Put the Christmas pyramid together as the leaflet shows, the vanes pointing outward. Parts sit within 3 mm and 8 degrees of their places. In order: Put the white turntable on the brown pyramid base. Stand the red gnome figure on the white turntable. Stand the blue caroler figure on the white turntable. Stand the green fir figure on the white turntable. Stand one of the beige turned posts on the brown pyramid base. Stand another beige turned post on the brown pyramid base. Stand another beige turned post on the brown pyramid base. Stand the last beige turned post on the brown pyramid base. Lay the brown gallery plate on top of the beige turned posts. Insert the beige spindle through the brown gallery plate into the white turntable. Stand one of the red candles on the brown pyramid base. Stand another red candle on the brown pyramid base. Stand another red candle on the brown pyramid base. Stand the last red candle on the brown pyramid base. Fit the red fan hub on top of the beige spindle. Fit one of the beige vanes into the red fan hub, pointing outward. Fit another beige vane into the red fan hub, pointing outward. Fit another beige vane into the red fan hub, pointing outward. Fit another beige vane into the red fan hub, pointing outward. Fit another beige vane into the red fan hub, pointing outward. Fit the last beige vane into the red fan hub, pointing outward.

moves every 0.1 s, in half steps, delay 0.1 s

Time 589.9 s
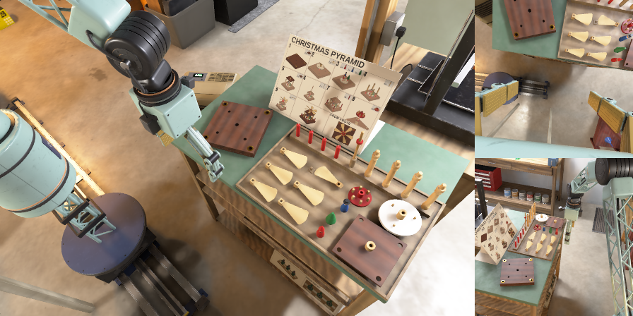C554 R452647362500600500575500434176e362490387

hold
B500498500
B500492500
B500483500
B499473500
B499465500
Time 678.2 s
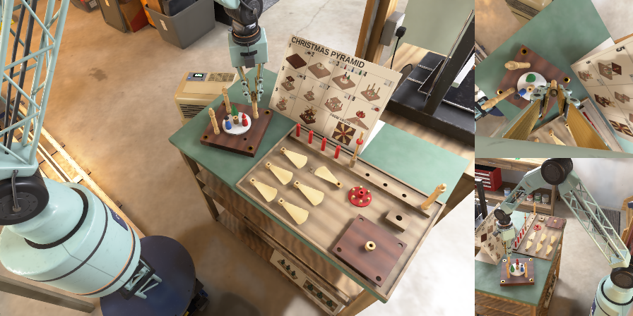C554 R492685458500600500600500506018e428514409

hold
hold
R500500500
hold
hold
hold
R500500500500500500514
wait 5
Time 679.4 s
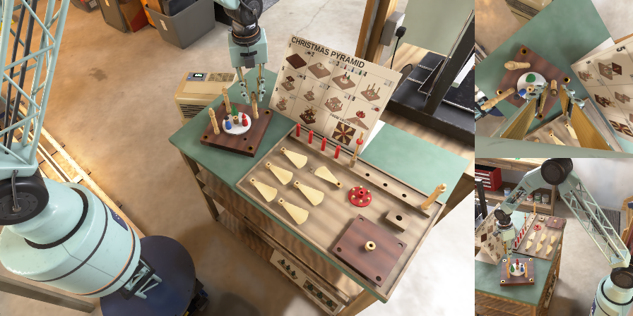C554 R492685458500600500600500506033e428514409

R500496500
R500484500
R498464500
R498438500
R508426494500500500511
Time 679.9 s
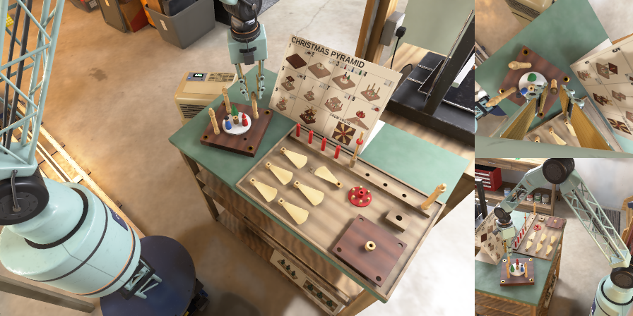C554 R492680458500600500600500506033e427512408

R527432477
R548450458502502502500
R569470439
R583482426504504500500
R588490422504504500500
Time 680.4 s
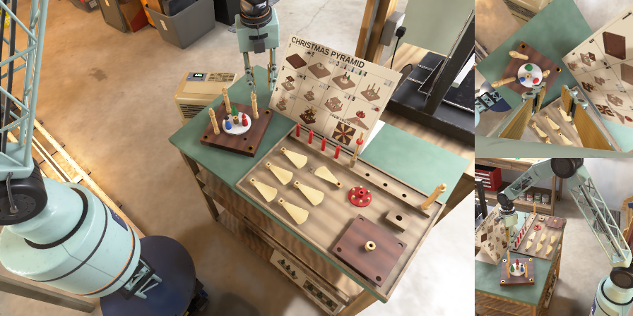C554 R504665448500600502600500505044e425506398

R586490422504502500500
R587492424504502498500
R587494424504502498500
R587490422504504498500
R587490424504504498500
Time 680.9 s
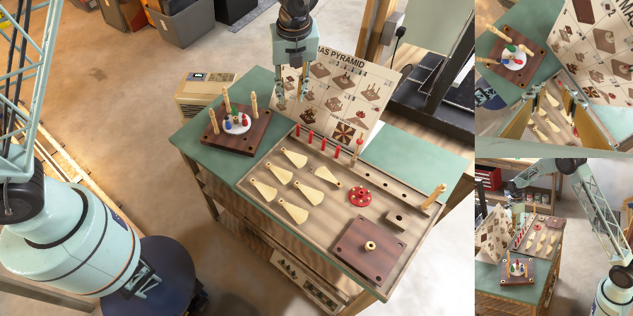C554 R529662426499600508600501502044e440511383

R585492424504502496500
R587492424504502496500
R587492424504504498500
R587492424504504498500
R587492424
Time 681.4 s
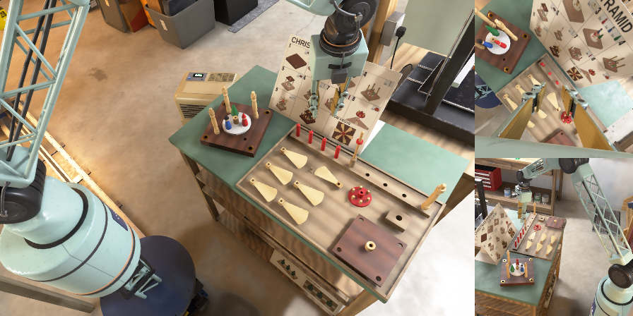C554 R549660408499599512600501500044e450516373

R587490424504502496500
R587492426504504496500
R585492424504504498500
R587492426504504498500
R587492424504504498500
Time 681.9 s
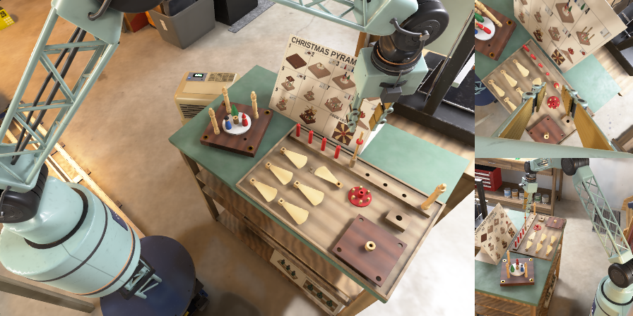C554 R572657388500599515600501498044e463527361

R585492424506502496500
R587492426506502496500
R589496426506504496500
R587502426504504498500
R583508428504504498500
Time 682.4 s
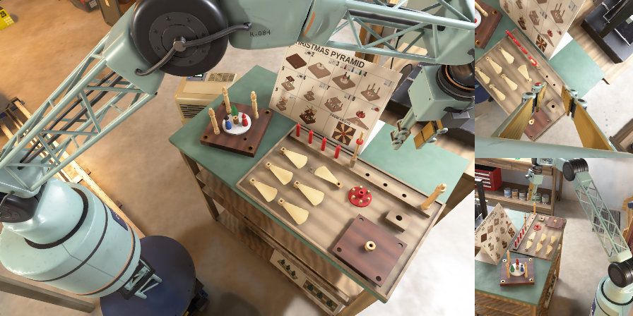C554 R595655368500598520600501495044e477545348

R579516434504502496500
R568526445504502496500
R556532455504502498500
R550540464504502498500
R539552470
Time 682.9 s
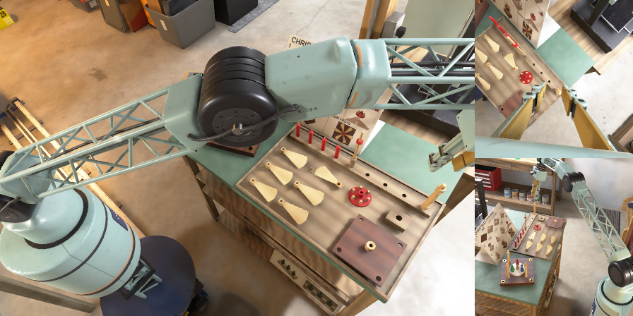C554 R612660352500597523600501494044e493575337

R525560481502502498500
R514550493
R506532500
hold
hold
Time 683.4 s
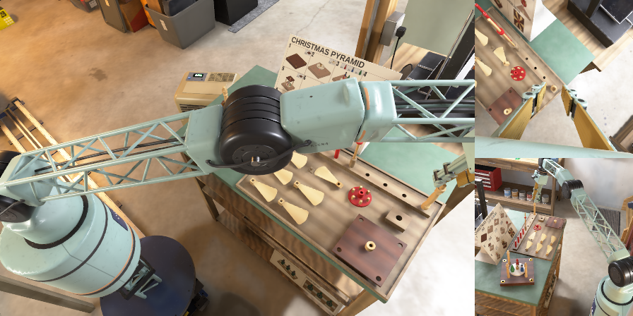C554 R617671348501597524600501493044e498591334

hold
hold
hold
R500510500
R500520500
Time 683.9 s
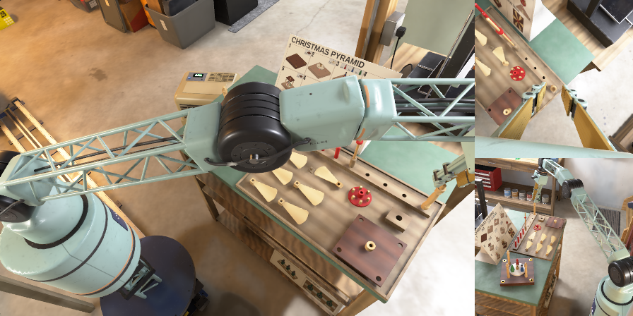C554 R617671348502597524600500493044e497590334

R500538500
R502548500
R502548500
R500540500
R500528500
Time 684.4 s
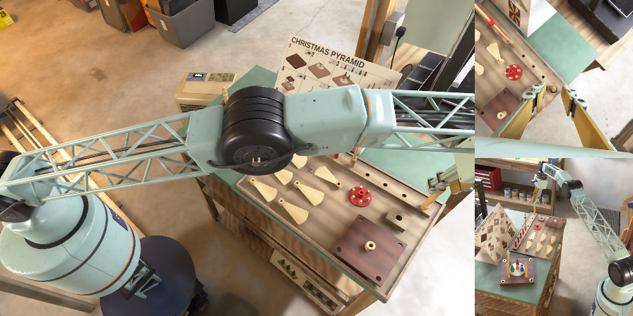C554 R617682348501597524600501493044e498592334

R500518500
R500508500
hold
hold
R500500500500500500465
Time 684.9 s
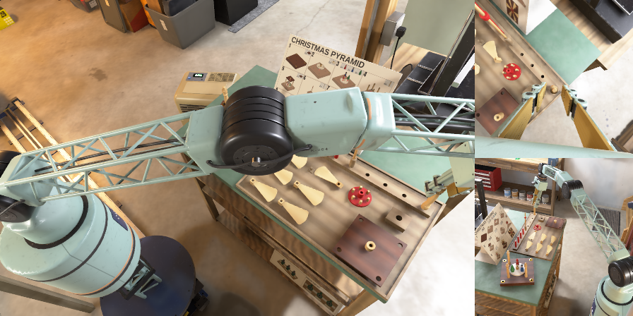C554 R617685348502597524600500493044e498592334

hold
hold
hold
hold
hold
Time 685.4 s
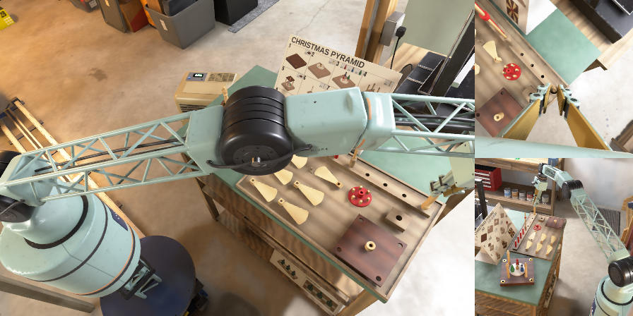C554 R617685348502597524600500493019e498592334

R500498500
R500488500
R500470500
R496440500
R490418498
R472418495
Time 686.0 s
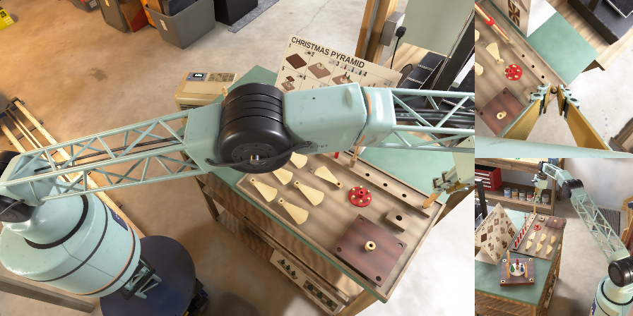C554 R617676348502597524600500493018e496586334

R456432492
R446448490
R439464487
R439482489
R446494496
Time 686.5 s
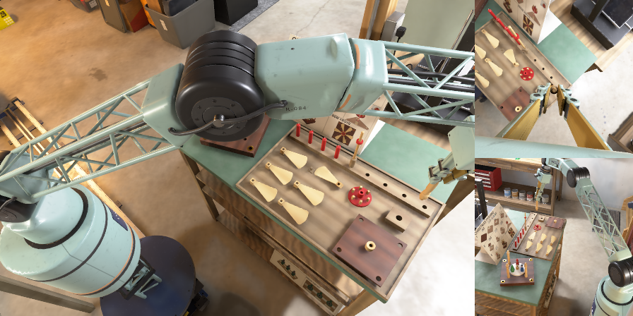C554 R604662346503597525600499492018e484557333

R446498508
R433502527
R418500542
R408498554
R407498560
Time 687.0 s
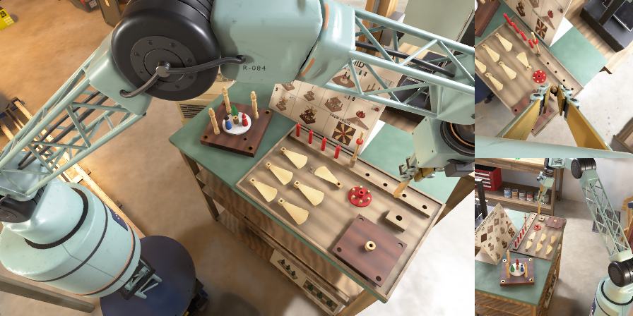C554 R586663352503597525600499492018e471536337

R407500564
R409500564
R409502566
R409500566
R411500566
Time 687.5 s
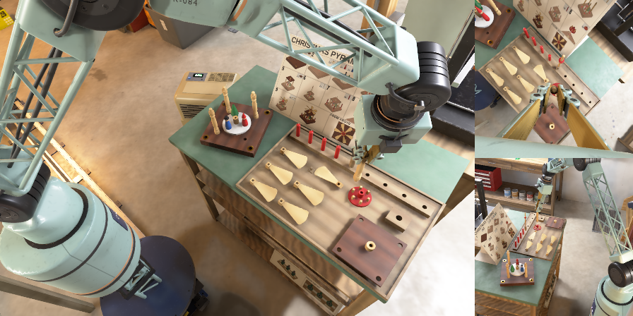C554 R564663367504597524600498492018e459521345

R411500566
R411502568
R409502568
R409502568
R411502566
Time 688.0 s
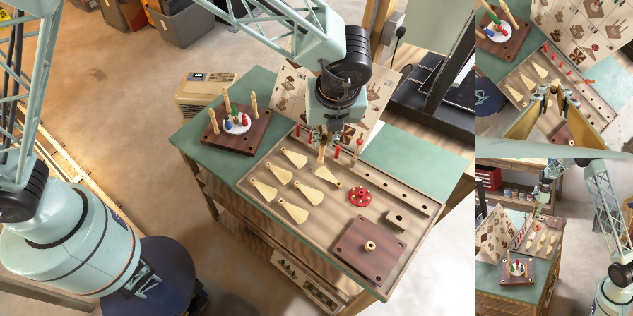C554 R537664387503597524600499492018e442507356

R411502566
R411500568
R411502568
R411502568
R411502568
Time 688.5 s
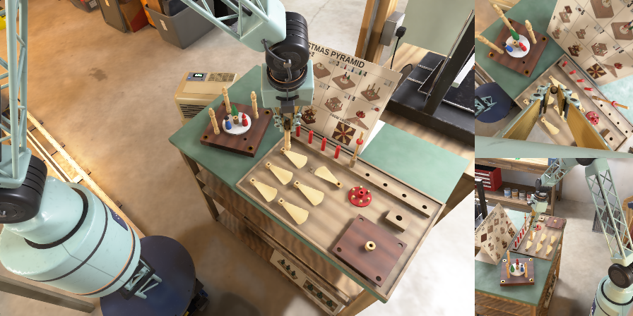C554 R513665404503597523600499492018e428498365

R411502566
R413506566
R413514566
R417524564
R430536555
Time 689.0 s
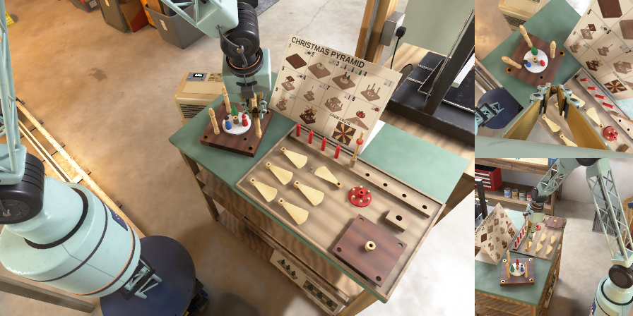C554 R492666420503597523600499492018e418494373

R452548538
R475550521
R492538508
R498522500
hold
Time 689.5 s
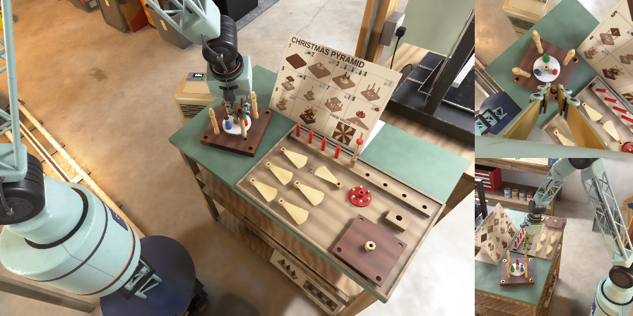C554 R480678429501597524600500493018e421497380

hold
hold
hold
R502502500
R502506502
R502508502
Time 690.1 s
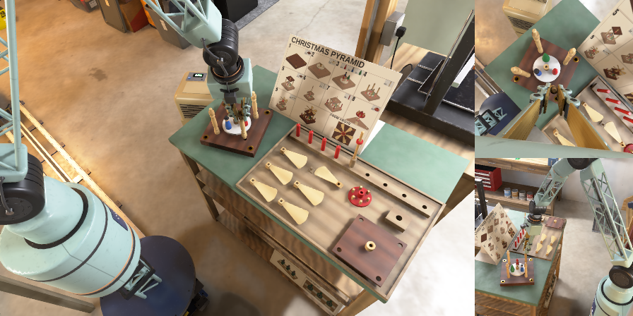C554 R481678429502597524600500493018e421498381

R500510500
R500510498
R500510500
R500510500
R500510500
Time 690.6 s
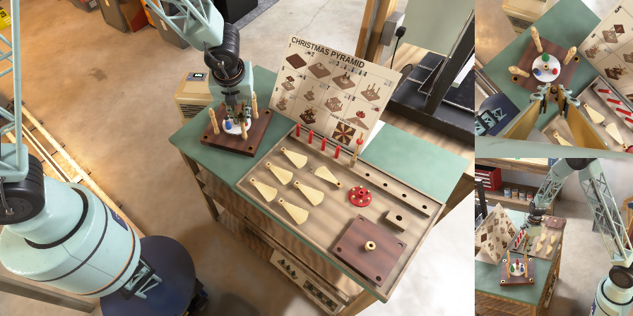C554 R481681429501597524600500493018e423499381

R500510500
R500510500
R500510500
R500508500
R500506500
